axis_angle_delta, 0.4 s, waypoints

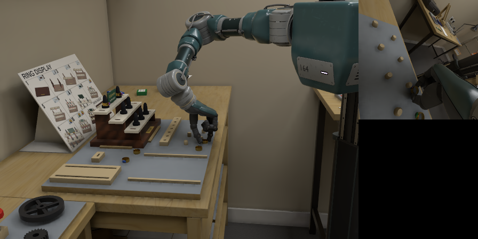R 287 -271 34, -2 14 -99, -99 -12 0, 8, tips 15 30 124, 15 63 126, 6 44 72, -10 40 64, -21 39 57. Base. Camera 782 802 478, -34 -89 -30, -93 37 -4

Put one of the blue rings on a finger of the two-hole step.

position: 0.1 0.0 1.5; rotation: 0.18 -0.97 0.14 0.1; gripper: 0.0; thumb: 0.0 0.5 -0.1; index: 0.1 -0.6 -0.2; middle: 0.0 0.0 -0.4; ring: 0.0 0.1 -0.3; little: 0.0 0.1 -0.3
base: 0.0 0.0 0.0
